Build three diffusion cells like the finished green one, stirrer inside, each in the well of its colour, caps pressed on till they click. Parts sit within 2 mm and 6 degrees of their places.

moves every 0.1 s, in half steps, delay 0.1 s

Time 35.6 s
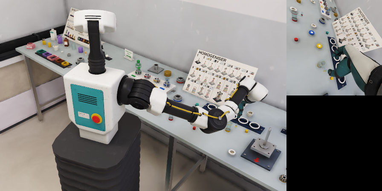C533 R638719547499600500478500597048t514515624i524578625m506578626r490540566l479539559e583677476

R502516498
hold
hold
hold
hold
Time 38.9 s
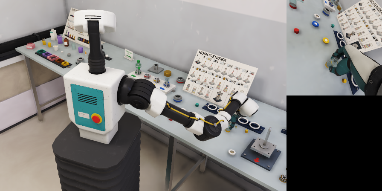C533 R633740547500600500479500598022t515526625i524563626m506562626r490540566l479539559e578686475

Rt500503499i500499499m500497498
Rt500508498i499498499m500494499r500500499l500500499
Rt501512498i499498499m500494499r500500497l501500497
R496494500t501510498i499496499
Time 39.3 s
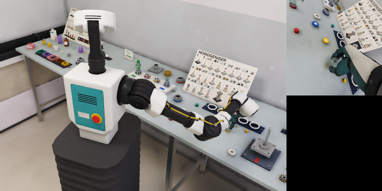C533 R634740547500600500479500598021t515526624i524562625m506561626r490540565l479539559e578686475

R492476506500502500500r500500497l501500497
R483458515500506500500r500500497l500500498
R462444541500512500500l500500498
R442446564500520500500r500500497l500500498
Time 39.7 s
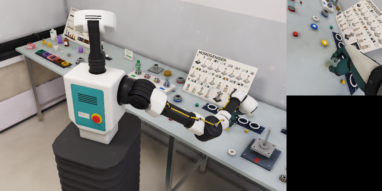C533 R632736549500600500482500598020t516527625i524563626m506561626r490540561l479539555e579685474

R425452585500526500500
R418456595500532500500t500510497m500493497r500501497l500501498
R414458601500534500500t500511497i499494498l500501498
R414460601500536500500t500512497m500492497
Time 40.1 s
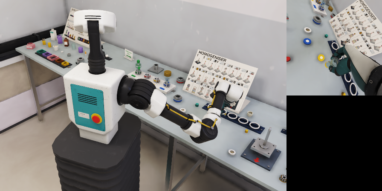C533 R619727565500600500499500600020t516527624i523563626m506561626r491540558l479540553e575691476

R416460599500534500500r499501499l500501499
R423462593500530500500l500501499
R433466580500522500500r499501499
R448474560500514500500
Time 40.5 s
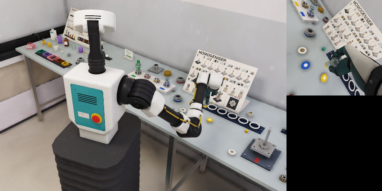C533 R604721583500600500520500598020t516527624i523562625m506561626r490541557l478541552e563701494

R469484533500508498500
Rr500502499
R496494500
hold
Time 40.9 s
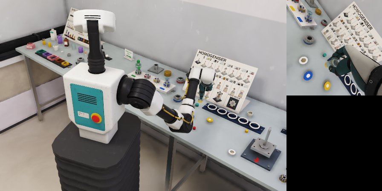C533 R599719590500600500525500597020t516527624i523562625m506561626r490543556l478541551e556704505

hold
B502503500
B508510500
B516521500
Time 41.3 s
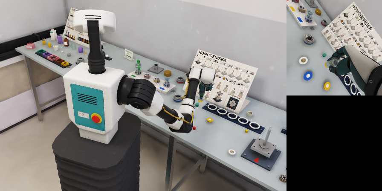C533 R599718590500600500525500597020t516527624i523562625m506561626r490543556l478541551e555704505

B525533500
B532542500
B537548500
B539550500
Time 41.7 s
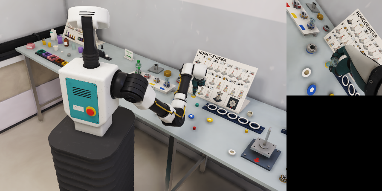C533 R588718605500600500525500597020t516527624i523562625m506561626r490543556l478541551e546704519

B539551500
B536548500
Ri500495499m500492496 B531541500
B524531500
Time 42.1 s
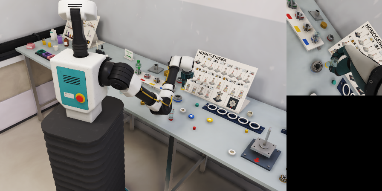C533 R575719627500600500525500597020t516527624i523562625m506561626r490543556l478541551e533704539

R502496492 B517522500
hold
hold
hold
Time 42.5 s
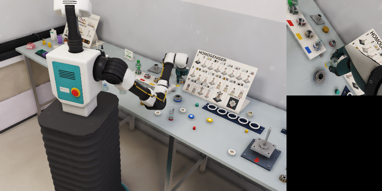C533 R569718635500600500525500597019t516527624i524562626m507561626r490543556l478541551e527704549

hold
hold
hold
hold
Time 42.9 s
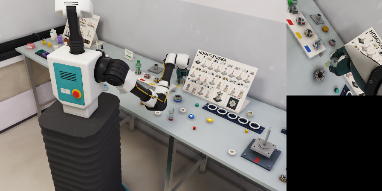C533 R570719634500600500525500597019t516527624i524562626m507561626r490543556l478541551e527704549

hold
hold
R505492522500502500500
R510490552500504500500
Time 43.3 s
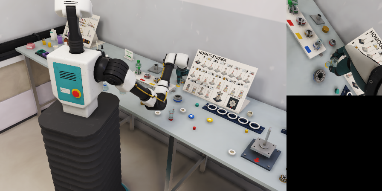C533 R570719635500600500525500597019t516527624i524562626m507561626r490543556l478541551e526703550

R513484593500510500500
R510482614500514498500
R493474632500522498500
R469472633500528498500
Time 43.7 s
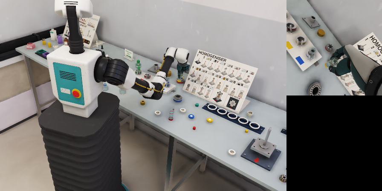C533 R573717651499600500531501595019t516527624i524562626m507561626r490543556l478541551e522696565

R434468618502534498500
R405470595502536498500
R378482564502534498500
R363498539500530498500
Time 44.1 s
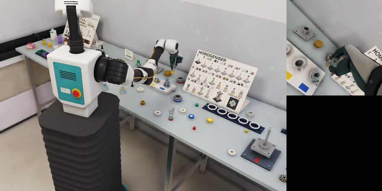C533 R561712672499600500551500586019t516527624i524562626m507561626r490543556l478541551e510683584

R371528515500524498500
R394552504500520500500
R432562498500512500500
R464554497500506500500
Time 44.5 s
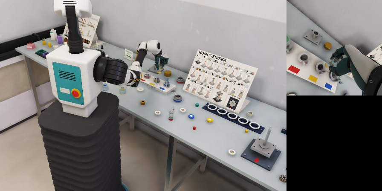C533 R538718676500600500563500577019t516527624i524562626m507561626r490543556l478541551e492689587

R488532498
hold
Rm499491496
hold
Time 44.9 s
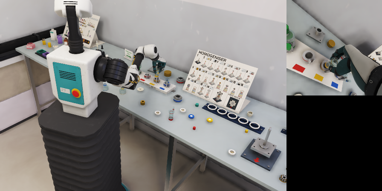C533 R536724676500600500565500576019t516527624i524562626m507561626r490543556l478541551e489693585

hold
R500508500
R504522500500502500500
R504536500
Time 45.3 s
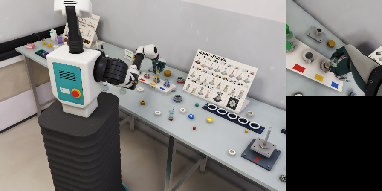C533 R536725676500600500564500576019t516527624i524562626m506561625r490543556l478541551e489692585

R502540500
R498538498
R496530498
R496516498
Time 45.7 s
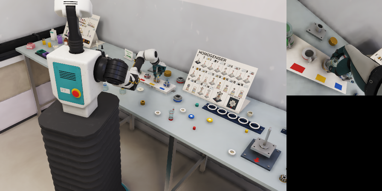C533 R537733676500600500565500576019t516527624i524562626m506561625r490543556l478541551e489693584

hold
hold
Rt500509498i499497499m500493497
R498496500t500503499i500499499m500498499
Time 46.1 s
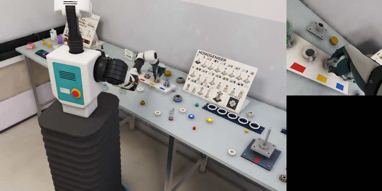C533 R537735676500600500565500576019t516527624i524562626m506560625r490543556l478541551e489694584

Rt500499500i500501500m500501500
R498494498t500497500i500503500m500503500
R498494498t500496500i500505500m500505500
Rt499486500i500516500m500518500r500498504l500500503
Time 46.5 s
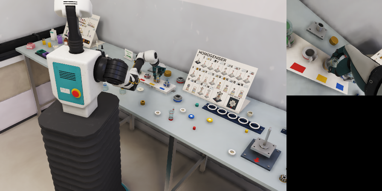C533 R537735676500600500565500576024t516524624i524564625m506563625r490543556l478541551e489694584

Rt499490500m500515500l500499503
R498490500t500495500i499509500r500498507l501498506
R496472498r500500504
R496450496500498500500t500501500r500500502l500500503
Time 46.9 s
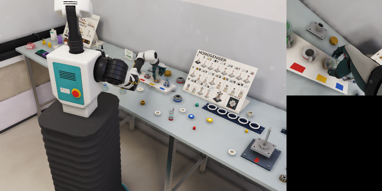C533 R537733676500600500565500576049t515515624i524578626m506578625r490541562l479539557e489694584

R493428478500488500500r500500502l500500502
R492420458500474500500r500500502
R489436426500460498500r500500502
R487458405500450500500r500500502l501500501
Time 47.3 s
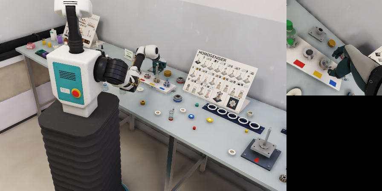C533 R536722671500600501557500582049t515515624i523578626m506579625r490541564l478539559e489695583

R488482391498444500500
R494490392498438500500r500499501
R496496396498434500500
R500498398498432500500
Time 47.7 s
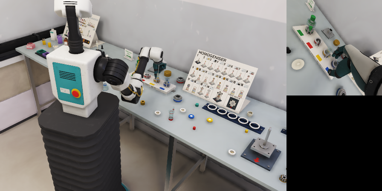C533 R535718652501600501524499597049t515515624i523578626m506579625r490540566l479539560e493707571

R502498402498432502500
R505498404498430502500
R509498406500430502500
R511498404500430502500
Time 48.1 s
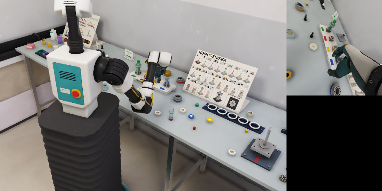C533 R535718634501600500480500598049t515515624i523578626m506579625r490540566l479539560e509712554

R515498406498430502500
R517496407498430502500
R523496407498430502500
R525498407500432502500
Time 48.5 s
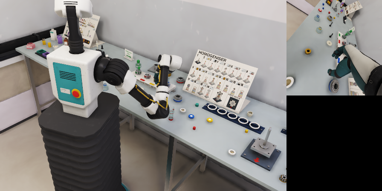C533 R539718617501600500439500579049t515515624i523578626m506579625r490540566l479539560e529707535

R531498407500432502500
R533498405500434502500
R540496401498436502500
R544498400498440502500
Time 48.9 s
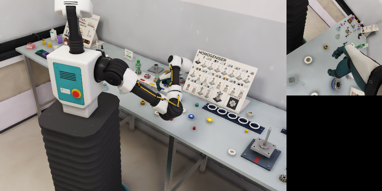C533 R544718599501600501411500546049t515515624i523578626m506579625r490540566l479539560e543694520

R550500402498448502500
R549504408498456500500
R541512429500470500500
R530518449500482500500
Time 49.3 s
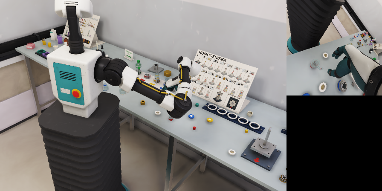C533 R553719582500600500401500515049t515515624i523578626m506579625r490540566l479539560e551681509

R515516473
R504506488498498500500
hold
hold
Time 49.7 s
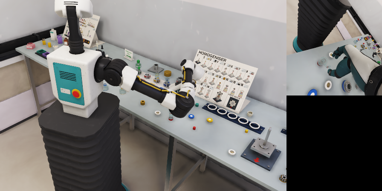C533 R556722577500600500400500509049t515515624i523578626m506579625r490540566l479539560e553676504

hold
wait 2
R500498502
R500500504
hold
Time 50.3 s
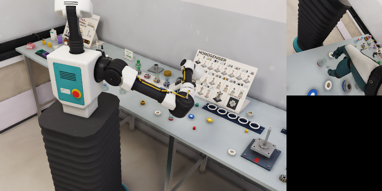C533 R557722577500600500400500509049t515515624i523578626m506579625r490540566l479539560e553676505

hold
R496496500
hold
R494500496
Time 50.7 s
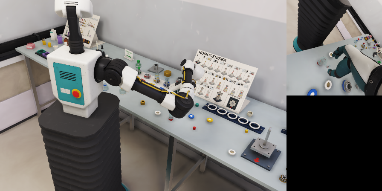C533 R557722577500600500400500510049t515515624i523578626m506579625r490540566l479539560e553677505

R490510488
R485526477500498500500
R481544469
R483556473500498500500
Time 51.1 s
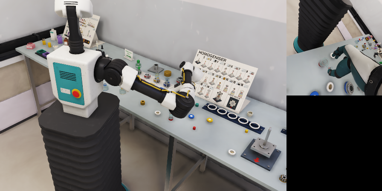C533 R555727574500600500400500509049t515515624i523578626m506579625r490540566l479539560e553674501

R489564484500498500500
R494560496
R496546500
R498528502
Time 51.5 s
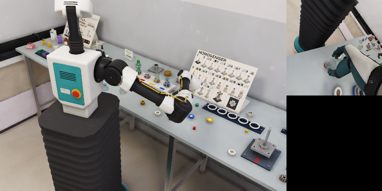C533 R553737572500600500400500508049t515515624i523578626m506579625r490540566l479539560e550680500

hold
hold
hold
Rt500505500i500495500m500495500
hold
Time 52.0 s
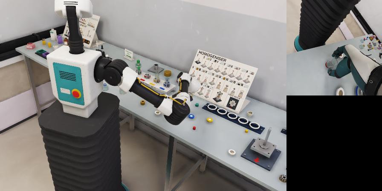C533 R553740572500600500400500508048t515515624i523578626m506578625r490540566l479539560e548684501

R498498500t500505500i500495500m500495500
Rt500505500i500495500m500495500
Rt500504500i500495500m500495500
Rt500504500i500495500m500495500
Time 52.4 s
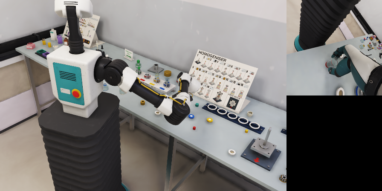C533 R553740572500600500400500508035t515522625i523571626m506571625r490540566l479539560e548684501

Rt500505500i500494500m500495500
Rt500505500i500494500m500495500
Rt500505500i500494500m500495500
Rt500505500i500494500m500495500
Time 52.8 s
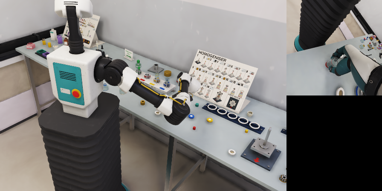C533 R553740572500600500400500508023t515527625i524564626m506565625r490540566l479539560e548684501

Rt500500499i500499500m500495500
Rt500505499i500497499m500499499
Rt501510497i499496498m500498498r500501498l500500498
Rt501511497r500500497
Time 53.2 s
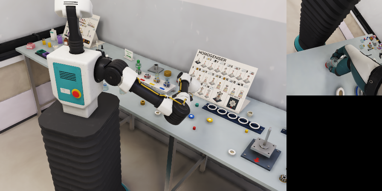C533 R553740572500600500400500508021t515526625i524562626m506563626r490540566l479539560e548684501

R498494502t501510498i499495499m500497499r500500497l501500497
R498478506500504500500m500496498r500500497
R499458516500512500500i499493498r500500497l501500498
R503448540500528500500m500495498r500500497l500500498
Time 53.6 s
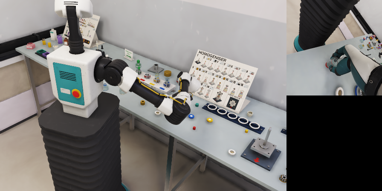C533 R553738572500600500400500509020t515528624i524563626m506563625r490540562l479539556e549683501

R504450566500544500500t501510498i499494498m500496499r500500497l500500498
R503458584500560500500l500500498
R503464588500568500500r500501497l500501498
R503468588500574500500t501512497i499494498m500495498l500501498
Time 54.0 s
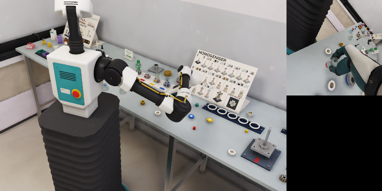C533 R554730584500600500408500539020t515528625i524563626m506563625r490540559l479540554e550682504

R503470586502574500500i499493498
R503470586502576498500r500501499l500501499
R503470584502574498500l500501499
R503470588500572498500r499501499
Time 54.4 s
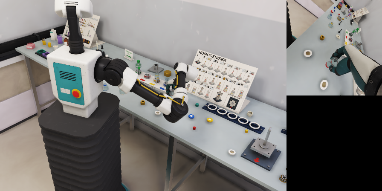C533 R556724603500600500441500581020t515528625i524562626m507563625r490541557l478541552e546690511

R503470590500566498500
R503474582500554498500
R502476568500540498500t502512497r500502499
R500484542500522498500
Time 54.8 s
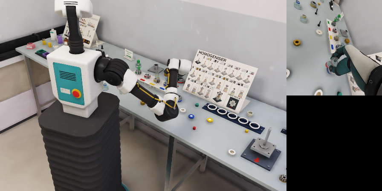C533 R557720617499600500472500596020t515528625i524562626m507563625r490542556l478541551e539700524

hold
hold
hold
hold
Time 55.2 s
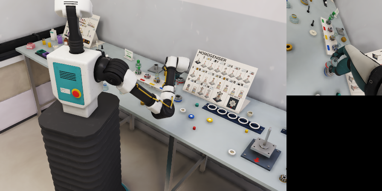C533 R557719620500600500478500597020t515528625i524563626m507563625r490543556l478541551e535702531

hold
hold
R496496500
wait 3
B501507500
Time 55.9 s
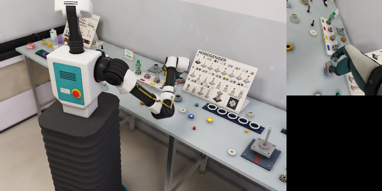C533 R557719620500600500478500597020t515528625i524563626m507563625r490543556l478541551e535703531

B503520500
B505535500
B507548500
B508557500
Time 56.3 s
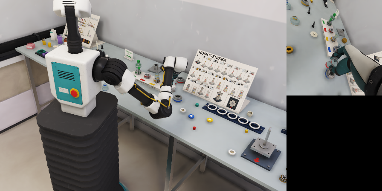C533 R552719623500600500478500597020t515528625i524563626m507563625r490543556l478541551e528703535

B509561500
B509561500
B509555500
B507547500
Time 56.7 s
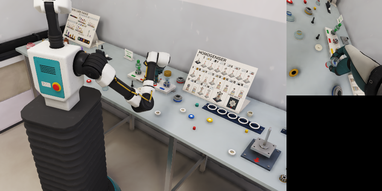C533 R528718636501600500477500597020t515528625i524563626m507563625r490543556l478541551e507703546

R502498496 B505533500
B502518500
hold
hold
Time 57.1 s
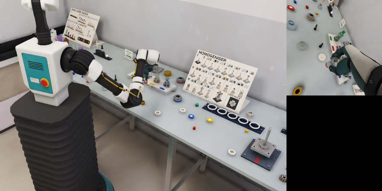C533 R515718643501600500478501597020t515528625i524563626m507563625r490543556l478541551e494702552

hold
hold
hold
hold
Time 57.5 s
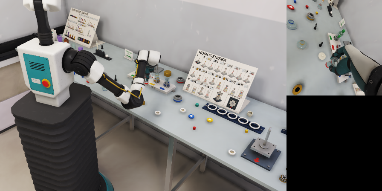C533 R516719642500600500478500597020t515528625i524563626m507563625r490543556l478541551e494703553

hold
Rt503512497
hold
hold
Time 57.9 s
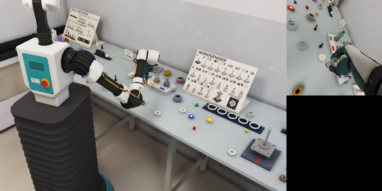C533 R515719642500600500478500597020t516528625i524563626m507563625r490543556l478541551e494703553

hold
R497478518500504500500
R499458538500512500500
R500434564500522500500
